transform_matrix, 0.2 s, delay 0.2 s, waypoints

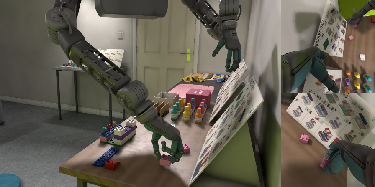R 535 -58 38, 1 1 -100, 54 84 1, 25, tips 15 26 124, 23 67 125, 6 66 125, -10 40 62. L 302 306 308, -46 0 -89, -89 0 46, 96, tips 15 12 123, 21 -106 124, 4 -106 125, -13 -107 122. Base. Camera 1121 -364 390, -91 34 -22, 34 94 2
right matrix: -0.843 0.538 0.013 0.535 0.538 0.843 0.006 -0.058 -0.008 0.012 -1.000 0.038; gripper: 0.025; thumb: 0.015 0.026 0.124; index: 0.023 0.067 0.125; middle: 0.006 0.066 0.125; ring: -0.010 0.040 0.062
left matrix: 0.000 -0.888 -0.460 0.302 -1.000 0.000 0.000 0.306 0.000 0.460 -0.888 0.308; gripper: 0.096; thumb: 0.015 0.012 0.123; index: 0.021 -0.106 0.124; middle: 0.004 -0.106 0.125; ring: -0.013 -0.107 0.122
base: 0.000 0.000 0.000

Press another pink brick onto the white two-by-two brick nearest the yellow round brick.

right matrix: -0.843 0.537 0.005 0.486 0.537 0.843 0.001 -0.065 -0.004 0.003 -1.000 0.100; gripper: 0.011; thumb: 0.018 0.059 0.111; index: 0.022 0.049 0.119; middle: 0.005 0.049 0.118; ring: -0.010 0.041 0.057
left matrix: 0.000 -0.891 -0.453 0.302 -1.000 0.000 0.001 0.305 -0.001 0.453 -0.891 0.307
